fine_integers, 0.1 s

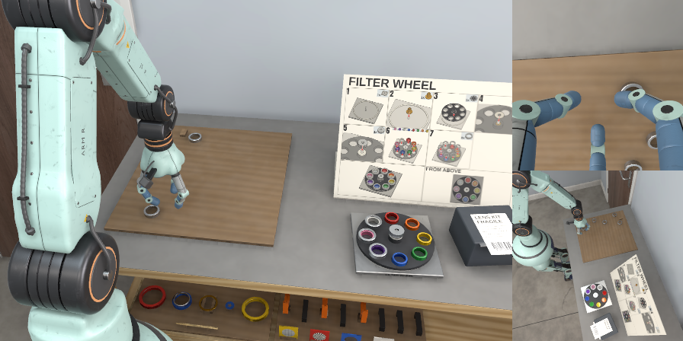R 347 -58 74, -1 -1 -100, 64 77 -1, 44, tips 0 -30 147, 26 15 146, -26 15 147. Base. Camera -483 -313 829, 78 5 -63, 5 -100 -2
34747,-5815,7444,-10648,-29477,178,4437,0,-3015,14673,2601,1531,14621,-2602,1537,14682,0,0,0

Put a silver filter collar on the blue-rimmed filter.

35675,-2238,6883,-10291,-29643,57,4416,0,-3014,14628,2605,1492,14615,-2586,1539,14638,-3,2,0
